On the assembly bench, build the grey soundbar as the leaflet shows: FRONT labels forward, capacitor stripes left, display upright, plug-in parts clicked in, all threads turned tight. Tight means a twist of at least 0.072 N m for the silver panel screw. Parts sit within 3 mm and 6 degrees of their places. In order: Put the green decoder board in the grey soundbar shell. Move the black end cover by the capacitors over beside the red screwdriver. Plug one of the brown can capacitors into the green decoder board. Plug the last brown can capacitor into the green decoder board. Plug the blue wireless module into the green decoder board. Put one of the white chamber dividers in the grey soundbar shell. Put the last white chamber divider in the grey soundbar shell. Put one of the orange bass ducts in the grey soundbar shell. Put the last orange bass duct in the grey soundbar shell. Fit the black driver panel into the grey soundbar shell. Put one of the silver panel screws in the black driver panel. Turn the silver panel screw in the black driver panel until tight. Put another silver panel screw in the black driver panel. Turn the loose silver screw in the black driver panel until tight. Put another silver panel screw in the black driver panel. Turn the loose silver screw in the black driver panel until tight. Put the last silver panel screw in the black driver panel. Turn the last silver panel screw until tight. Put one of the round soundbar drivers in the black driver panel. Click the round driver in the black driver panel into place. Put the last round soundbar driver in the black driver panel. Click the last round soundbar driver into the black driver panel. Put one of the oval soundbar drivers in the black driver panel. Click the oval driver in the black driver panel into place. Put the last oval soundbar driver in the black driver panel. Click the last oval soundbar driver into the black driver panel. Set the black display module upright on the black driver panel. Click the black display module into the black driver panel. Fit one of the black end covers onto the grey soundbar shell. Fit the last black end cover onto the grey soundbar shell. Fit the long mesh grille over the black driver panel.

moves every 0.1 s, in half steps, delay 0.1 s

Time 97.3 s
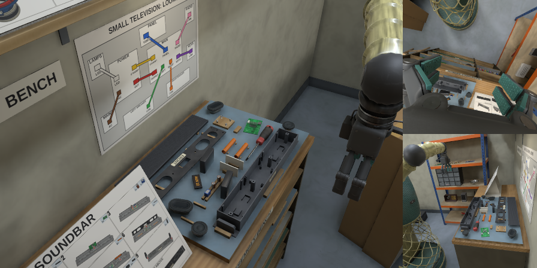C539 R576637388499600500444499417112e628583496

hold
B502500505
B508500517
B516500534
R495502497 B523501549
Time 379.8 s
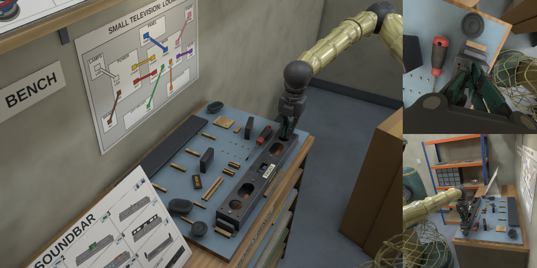C539 R575703510500600500586500448007e667630586

R499500498500500500507
hold
hold
R502500499500478500500
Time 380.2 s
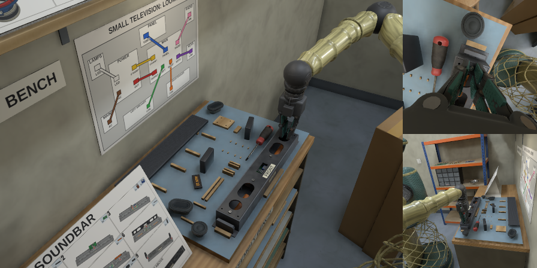C539 R575703510500600500586500448014e667630586

R505500497500436500500
R510500497500408500500
R512498498500398500500
R511498499500396500500
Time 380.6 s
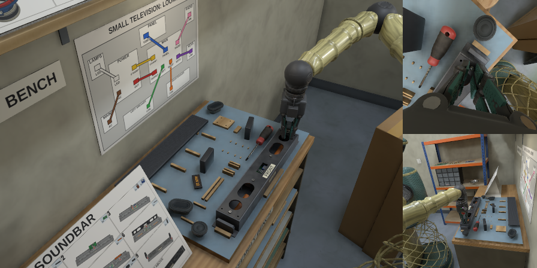C539 R577703509500600500600500505015e669631586

R510500501500398500500
R509500504500398500500e514516504
R507498505500398500500
R507500508500396500500
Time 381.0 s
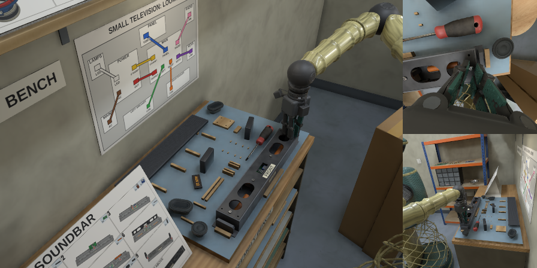C539 R579703510500600500569500573015e671633586

R504500507500398500500
R504500507500400500500
R502500508500402500500
R499498510500402500500
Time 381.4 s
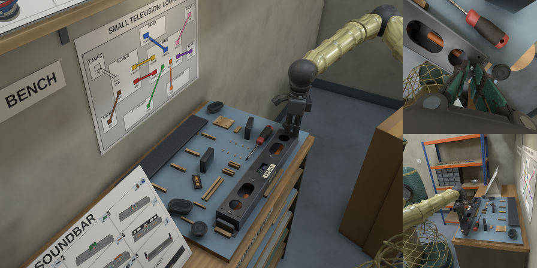C539 R580703512500600500510500600014e674634587

R498498508500402500500
R497500506500402500500
R495500507500398500500e504508503
R492500507500398500500
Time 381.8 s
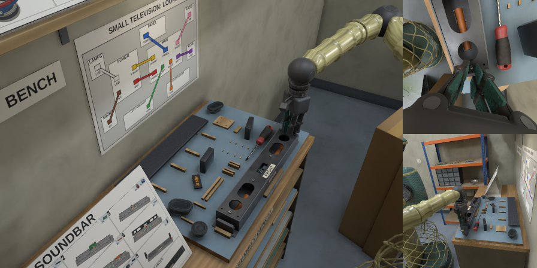C539 R579703514500600500440500580014e674635587

R491500505500398500500
R490500503500396500500
R491498500500398500500
R490498499500398500500
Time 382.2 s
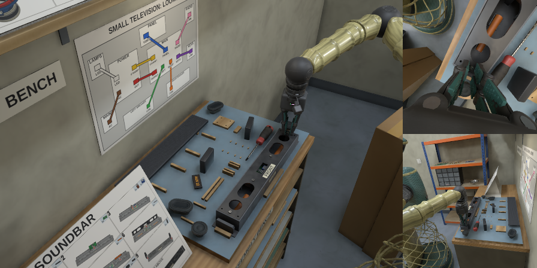C539 R577703515500600500400500507014e673634587

R489500497500398500500
R491500496498398501500
R492500493498398501500e494504501
R493500492500396500500
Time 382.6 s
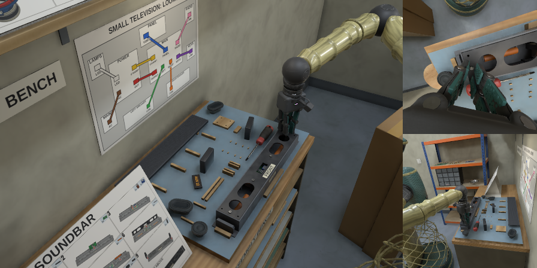C539 R575703515500600499418500443015e671633586

R493500490501394502500
R493500488501392502500
R498500488500392500500
R501500488500392500500
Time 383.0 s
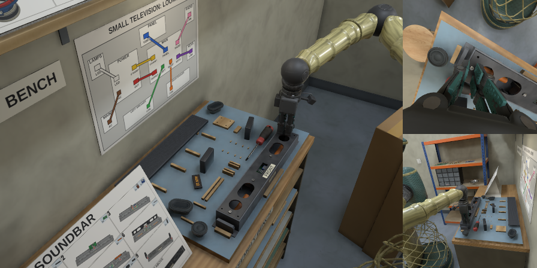C539 R574703512500600500493500400015e668632586

R501500488500394500485
R502500492500426500500e496506500
R502500495500468500500
hold
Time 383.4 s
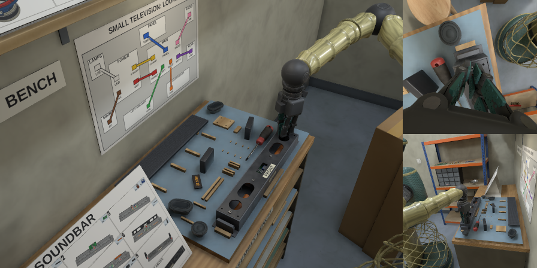C539 R574703511500600500545500411008e667633586

hold
R499500503500532500500
R498500505500574500500
R499500510500600500500
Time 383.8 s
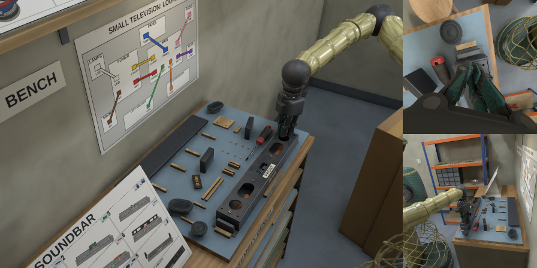C539 R574703511500600500529500404007e667633586

R501500511500606500500
R503500510500608500500
R505500509500606500500
R507500508500606500500e513512502
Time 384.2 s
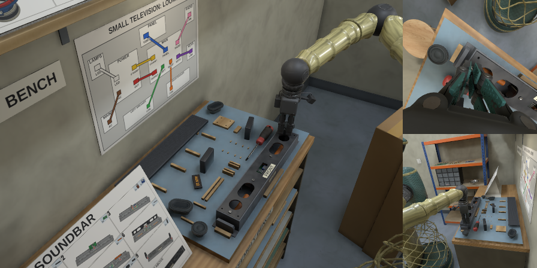C539 R574703514500600500453499412007e670633586

R508500507501606497500
R509500504501602497500
R510500501502602499500
R510500501500602500500
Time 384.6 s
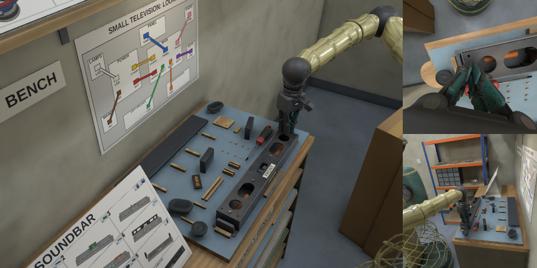C539 R576703515500600500402500480007e672634587

R511500499500604500500
R510500497502602499500
R511500494501602497500
R508500493499602498500
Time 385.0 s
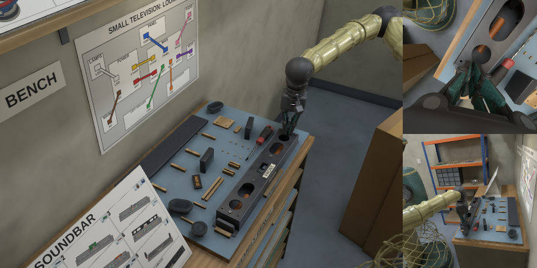C539 R578703515500600500416500554007e674634587

R507500492500602500500e503506501
R506500490500602500500e500504500
R504500491499598498500e497500499
R503500489499596498500e492496498
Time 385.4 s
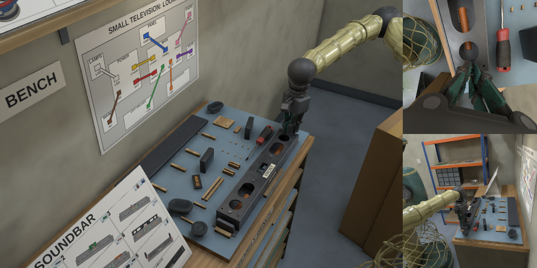C539 R580703513499600500466500594007e674635587

R501500488500598500500e493498499
R499500489500600500500
R497500490500600500500
R494500489500602500500
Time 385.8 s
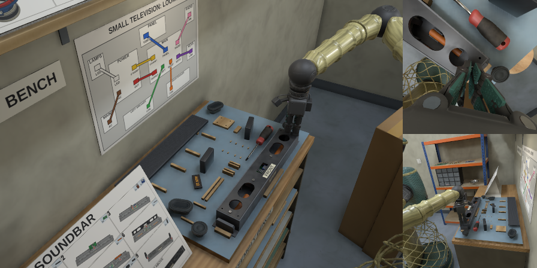C539 R580703511499600500547501588007e672633587

R493500490499602498500
R492500493499602498500
R490500494500602500500
R491500496500602500500e490500499
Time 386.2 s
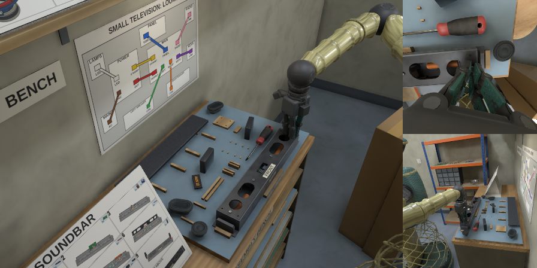C539 R578703510500600499592500540007e670631586

R489500497500604500500
R490500499502602499500
R491500500500598500500
R494500501500564500500
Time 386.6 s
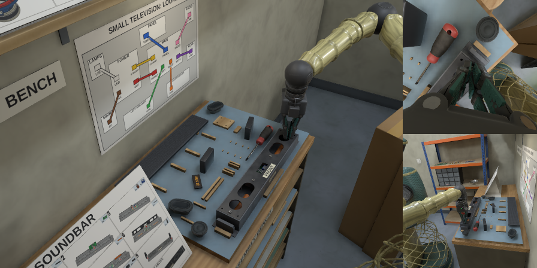C539 R576703509500600500594500466007e668630586

R497500499500526500500
hold
hold
R499500498500498500510
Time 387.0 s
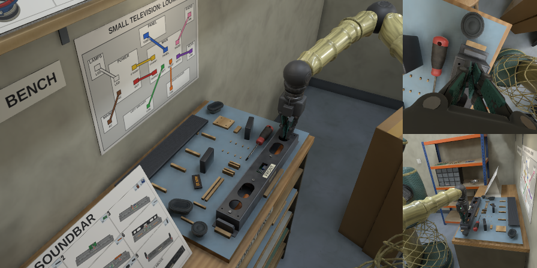C539 R575703510500600500585500448007e667630586

R499500498500498500507
R500500500500500500500
hold
R502500499500496500500
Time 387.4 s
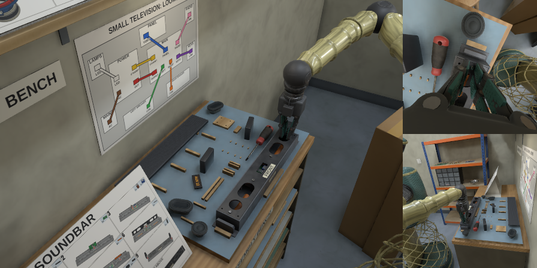C539 R575703510500600500586500448014e667630586

R505500497500462500500
R507500496500422500500
R510500497500400500500e508510502
R511498499498398501500e513514502
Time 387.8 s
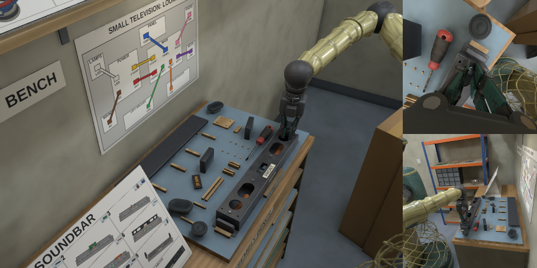C539 R576703509500600500599500484014e668631586

R512498501498398501500e512512501
R510500501500398500500e511508503
R508500502500398500500
R506500506500398500500
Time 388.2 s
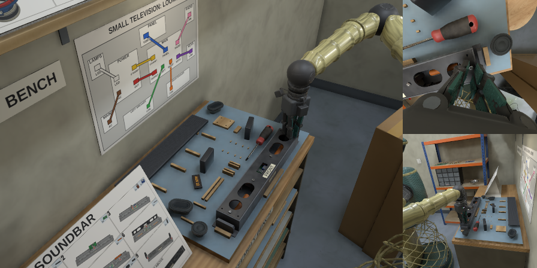C539 R579703510500600500577500564014e671633586

R507500508500398500500
R505500509500398500500
R502500508500400500500
R500500509500402500500
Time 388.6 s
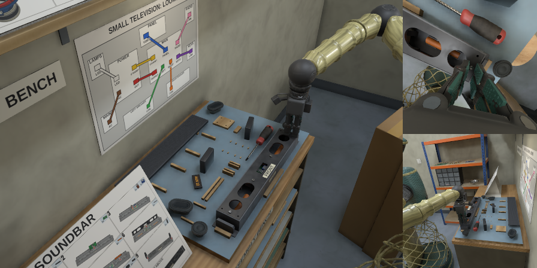C539 R580703512500600500512500599015e673634587

R498500508498402501500
R498500508498402501500
R495500507500400500500e504506503
R494500506500398500500e498508501
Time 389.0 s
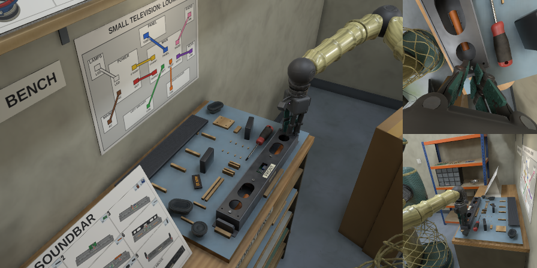C539 R580703514500600499450501587015e674635587

R491498505500398500500
R491500505501398502500
R490500503501398502500
R491500500500396500500
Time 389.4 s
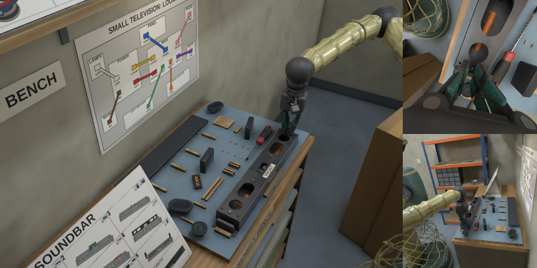C539 R578703515500600500404500528014e674635587

R489500497500398500500
R491498496500398500500
R491500496500398500500
R492500493500396500500e486502499
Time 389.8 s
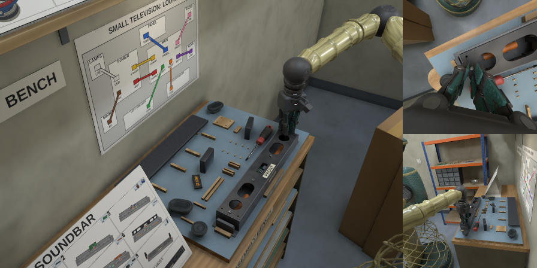C539 R576703515500600500412500453014e671633586

R493500490500394500500
R494500489498392501500
R496500488498394501500
R498500488500394500500
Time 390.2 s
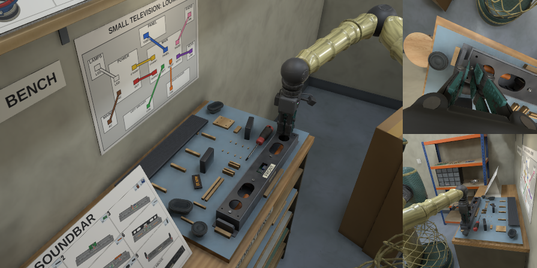C539 R574703513500600499471499404015e669633586

R501500488500392500500
R503500489500402500485
R502500492498440501500
hold
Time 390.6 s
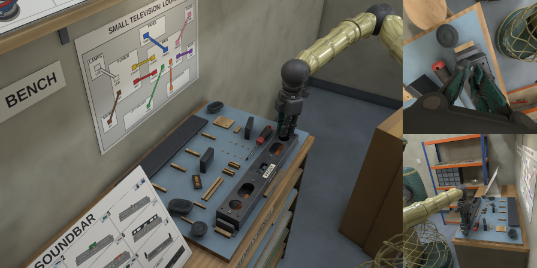C539 R574703511500600500544500410008e667632586

R499500498500498500500
R500500500500510500500
R497500504500550500500
R497500506500588500500e505504502
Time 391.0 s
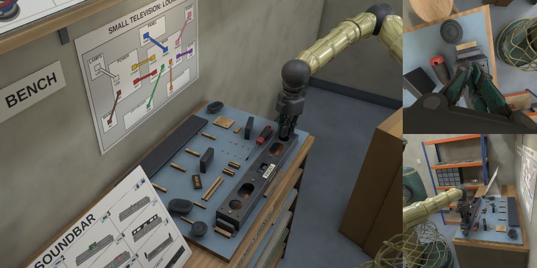C539 R574703511500600499531499405007e668632586

R499500510502604499500
R500500509502606499500
R503500510502608499500
R505500509500608500500e513510502
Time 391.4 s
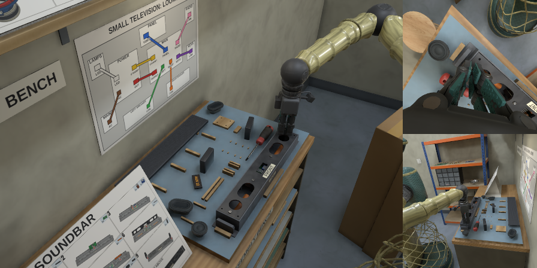C539 R574703513500600500464500407007e669632586

R507500508500606500500e515512503
R508500507502604499500e510508501
R509500504502602499500
R511500503502602499500
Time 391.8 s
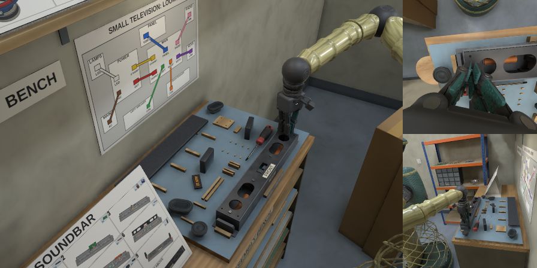C539 R576703515500600499408500460007e672634587

R512500501500602500500
R511500499500602500500
R512500496501604497500
R511500494501602497500
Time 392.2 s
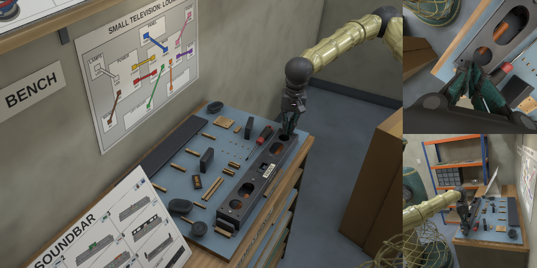C539 R578703515500600500410500544007e674635587

R508500493500602500500
R507500492500602500500e503504501
R506500490499600498500e495506498
R503500489499598498500
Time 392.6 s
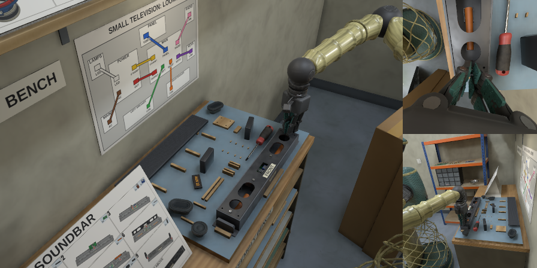C539 R580703513500600500465500594007e674635587

R502500487500598500500
R501500488500598500500
R499500489499598498500
R494500489499600498500
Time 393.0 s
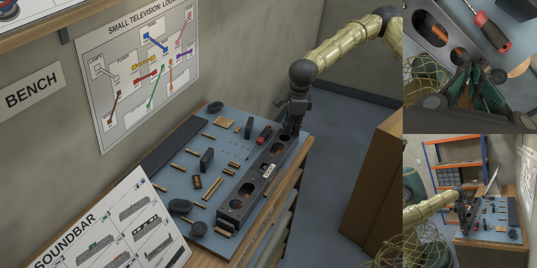C539 R580703511499600500527500596007e673634587

R494500489500604500500
R493500490500604500500
R491500491500602500500e488496499
R490500494500602500500e487496498
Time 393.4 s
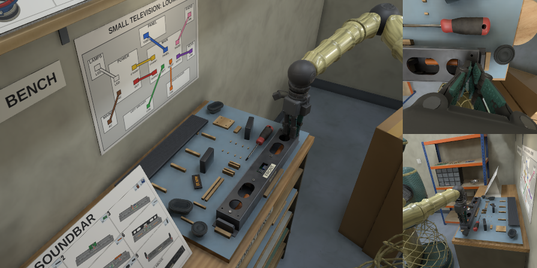C539 R579703510500600500586500550007e670632586

R489500497500602500500e490496499
R490500499500604500500e493496499
R489500501500604500500e493496499
R492500502500588500500e495496498
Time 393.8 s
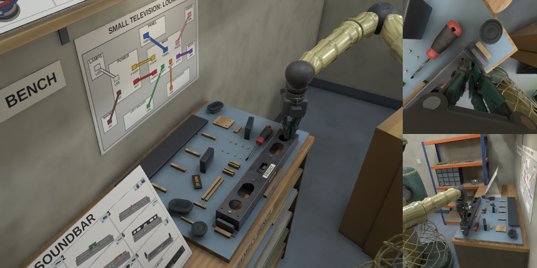C539 R576703509500600500597500477008e668631586

R496500500500548500500e497498499
hold
hold
R499500498500500500510
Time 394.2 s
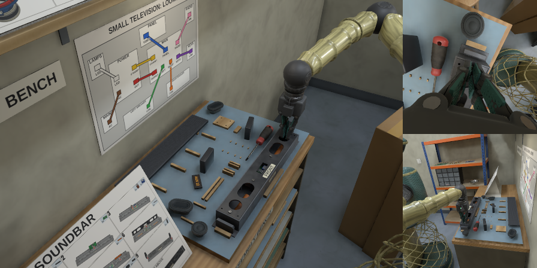C539 R575703510500600500585500448007e667630586

R499500498500500500507
hold
hold
R500500500500500500503
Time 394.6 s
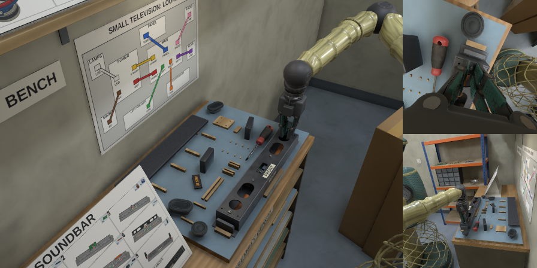C539 R575703510500600500585500448014e667630586

R502486504500496500500
R503468510500492500518
R508468527500482500500
R514484547500470500524
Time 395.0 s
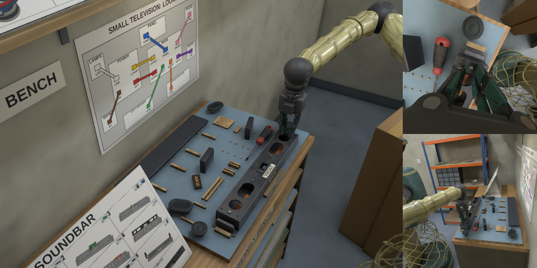C539 R576698513500600500589500454033e671631586

R520504562500460500500
R523516567500456500520
R519520560500460500500
R515518549500466500505
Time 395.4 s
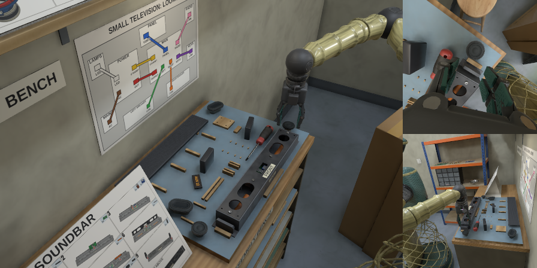C539 R581701526500600499598500483065e684639587

R510514531502476499500
R505508518503488501500
R502504508501494502500
hold
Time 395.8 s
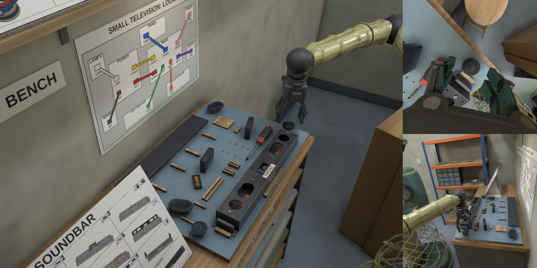C539 R582703531500600500600500494069e689643587

hold
hold
hold
R502512499502500499491
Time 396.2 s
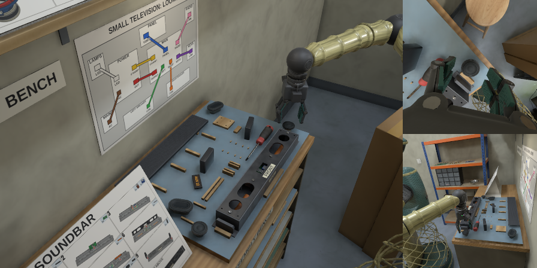C539 R582703531499600500600501495069e689643588

R503526501502500499488
R503530501
R502524499
R501518497
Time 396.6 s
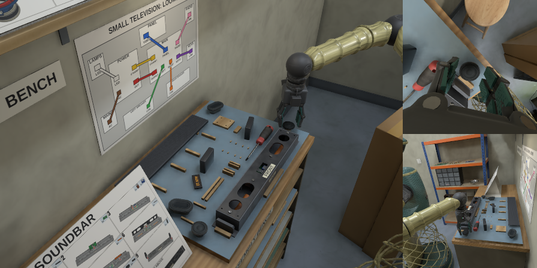C539 R583709532500600500600500495057e689644588

R499512498
hold
hold
R502500499500500500480
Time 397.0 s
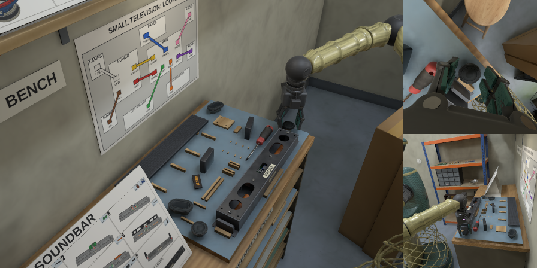C539 R583710532500600500600500495057e688644588

hold
hold
hold
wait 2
R499478498500500500490
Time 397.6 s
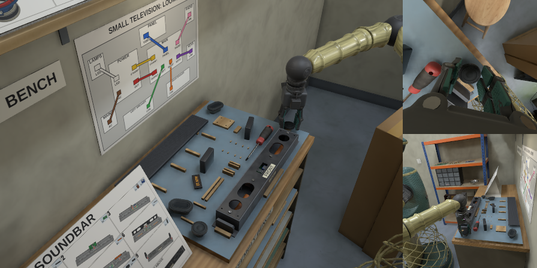C539 R583710532500600500600500495045e689644588

R499454498
R499440498500498500500
R500442496499494498500
R497452490500476500500
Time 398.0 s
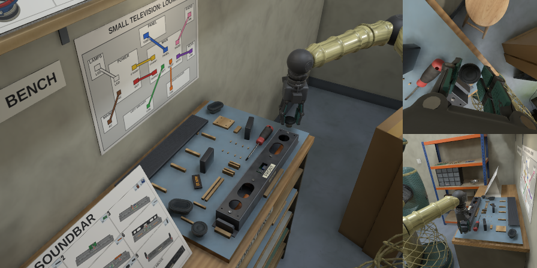C539 R583699531500600500600500497045e689642587

R493464483500456500500
R490478473500436500500
R486490466500420500500
R485496465500412500500
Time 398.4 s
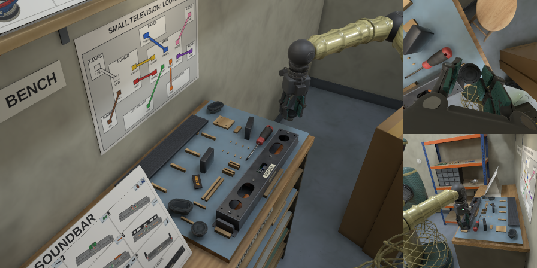C539 R581694527500600500594500533045e684638587

R486496466500412500500e468486499
R488496465500412500500
R488496465498410501500
R485498465498410501500
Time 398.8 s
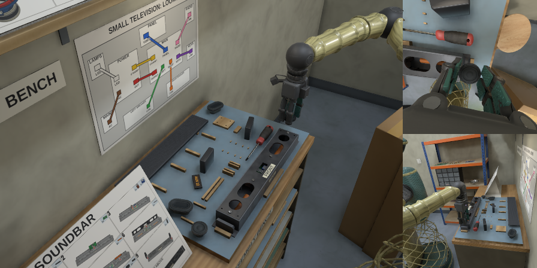C539 R578694520500600500553500585045e677634587

R485500465498410501500
R487502464500410500500
R488502465500412500500
R487504468498416501500
